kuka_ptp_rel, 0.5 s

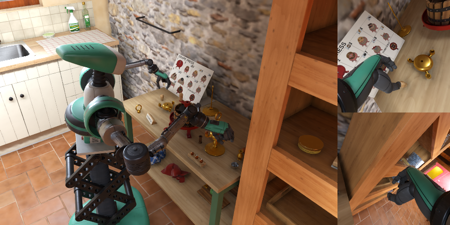R joints 92 81 -79 119 34 -74 74, 555 -399 1061, 36 -21 -91, 79 -45 42, 18, tips 15 24 124, 15 70 126, 6 43 74, -10 40 66, -21 39 60. L joints 28 70 -16 74 89 -58 -31, 524 530 871, -1 -1 -100, -96 28 1, 41, tips 15 -19 125, 24 -75 126, 7 -75 126, -10 -40 66, -21 -40 59. Torso joints 244. Base. Camera -2 -1305 1889, 25 80 -55, 95 -30 -1

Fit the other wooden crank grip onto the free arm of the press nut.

R: GRIP(17.8)
L: PTP_REL {A1 1.41, A2 -4.42, A3 -0.17, A4 -9.21, A5 0.94, A6 0.47, A7 -10.07}
L: GRIP(41.2)
